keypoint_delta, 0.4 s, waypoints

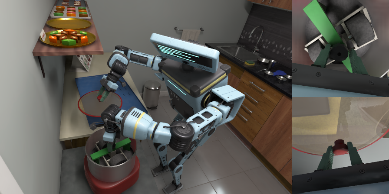R -202 622 832, -46 82 -34, 60 0 -80, 34. L -99 731 584, 0 100 0, 15 0 99, 47. Base. Camera 870, 6 58 81, 99 -10 0

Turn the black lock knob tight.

R500500500505499493495499507 L500501499467500498533500504 B500500500
